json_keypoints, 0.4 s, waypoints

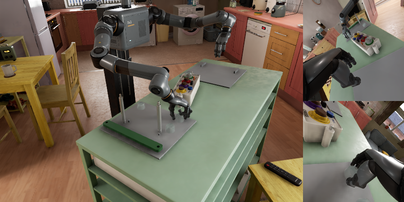R 662 -308 899, 1 0 -100, 64 77 1, 40, tips 17 18 124, 26 74 125, 6 74 125, -13 40 67. L 595 265 1050, 0 0 -100, -17 98 0, 43, tips 16 -17 124, 26 -76 125, 6 -76 124, -13 -40 66. Base. Camera 1159 -1085 1512, -57 66 -49, 77 63 -5
{"right": {"points": [661.8, -308.0, 1019.0, 643.4, -330.6, 898.8, 681.6, -284.9, 899.2], "thumb": [16.9, 18.1, 123.8], "index": [26.0, 74.2, 124.8], "middle": [5.6, 74.3, 124.8], "ring": [-13.1, 40.2, 66.6]}, "left": {"points": [595.0, 265.1, 1170.4, 589.3, 296.0, 1050.4, 600.2, 234.1, 1050.4], "thumb": [16.2, -16.8, 123.7], "index": [26.2, -76.1, 124.9], "middle": [5.6, -76.1, 124.4], "ring": [-13.1, -39.9, 66.4]}, "base": [0.0, 0.0, 0.000]}

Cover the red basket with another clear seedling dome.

{"right": {"points": [662.0, -308.4, 1019.1, 648.7, -324.4, 898.9, 676.3, -291.1, 899.2], "thumb": [17.3, 24.8, 122.9], "index": [25.9, 70.6, 124.0], "middle": [5.6, 70.4, 123.9], "ring": [-13.1, 40.2, 64.6]}, "left": {"points": [594.3, 265.7, 1170.0, 588.5, 296.2, 1049.9, 600.3, 234.2, 1050.2], "thumb": [16.3, -16.9, 123.7], "index": [26.5, -76.1, 124.9], "ring": [-13.3, -40.1, 65.7]}}
